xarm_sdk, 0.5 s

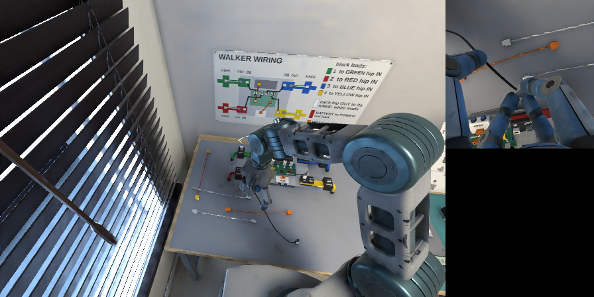R 424 141 139, 0 0 -100, 83 56 0, 68, tips 0 -71 157, 15 0 160, 0 17 158, -14 0 160. Base. Camera 17 178 807, 65 13 -75, 19 -98 0
arm.set_servo_cartesian([424.2, 141.1, 139.0, 180.0, -0.1, 123.8])
arm.set_gripper_position(363)
arm.move_thumb(0.0, -70.6, 157.4)
arm.move_index(14.5, 0.0, 159.9)
arm.move_middle(0.0, 16.8, 157.8)
arm.move_ring(-14.3, 0.0, 159.9)
base.move(0.0, 0.0, 0.0)

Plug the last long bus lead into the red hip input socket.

arm.set_servo_cartesian([491.0, 107.7, 139.1, 179.8, -0.2, 100.7])
arm.set_gripper_position(362)
arm.move_thumb(0.0, -70.3, 157.2)
arm.move_index(10.3, 0.0, 157.6)
arm.move_middle(0.0, 16.6, 157.5)
arm.move_ring(-9.4, 0.0, 157.9)
